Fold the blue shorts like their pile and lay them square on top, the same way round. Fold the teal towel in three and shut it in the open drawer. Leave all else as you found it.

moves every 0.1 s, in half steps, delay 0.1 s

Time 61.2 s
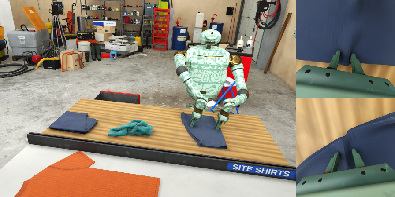C523 R590709624474597504516500599033e568612666 L637710617474597504516500599033e699659669

L502504500
R500504500500500500494 L502504500500500500494
hold
R498504500500500500497 L500504502502500500497
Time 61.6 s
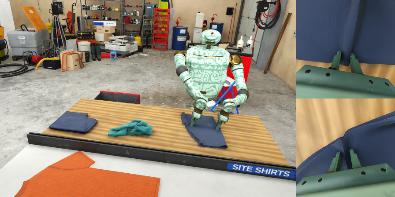C523 R590709624474597504516500599028e568612666 L637710617474597504516501599028e699659669

hold
hold
hold
R500504500500500500495 L502504502500500500495
hold
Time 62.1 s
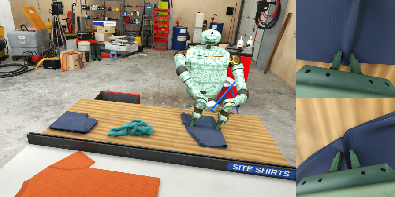C523 R590709624474597504516500599025e568612666 L637710617474597504516500599026e699659669

hold
hold
R498504502500500500490 L500504500502500498490
R498504502500500500490 L500504500502500498490
